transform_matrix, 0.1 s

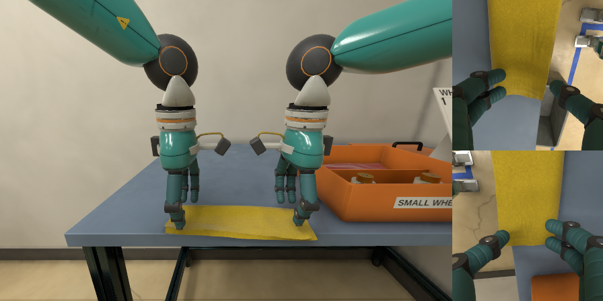R 472 -123 41, 6 -1 -100, 100 0 6, 41, tips 0 -30 146, 12 28 147, -12 28 147. L 470 77 40, 6 0 -100, -100 0 -6, 50, tips 0 35 146, 12 -33 147, -12 -33 146. Base. Head 0 16. Camera 202 0 225, 96 0 -28, 0 -100 0
right matrix: -0.001 0.998 0.059 0.472 1.000 0.001 -0.006 -0.123 -0.006 0.059 -0.998 0.041; gripper: 0.041; thumb: 0.000 -0.030 0.146; index: 0.012 0.028 0.147; middle: -0.012 0.028 0.147
left matrix: 0.001 -0.998 0.057 0.470 -1.000 -0.001 0.004 0.077 -0.004 -0.057 -0.998 0.040; gripper: 0.050; thumb: 0.000 0.035 0.146; index: 0.012 -0.033 0.147; middle: -0.012 -0.033 0.146
base: 0.000 0.000 0.000
head: 0.001 0.281

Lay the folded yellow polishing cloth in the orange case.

right matrix: 0.000 0.996 0.090 0.470 1.000 0.001 -0.006 -0.123 -0.006 0.090 -0.996 0.042; gripper: 0.044; thumb: 0.000 -0.031 0.146; index: 0.012 0.030 0.147; middle: -0.012 0.030 0.147
left matrix: 0.001 -0.996 0.092 0.466 -1.000 -0.001 0.004 0.076 -0.004 -0.092 -0.996 0.042; gripper: 0.057; thumb: 0.000 0.038 0.146; index: 0.012 -0.037 0.146; middle: -0.012 -0.037 0.146
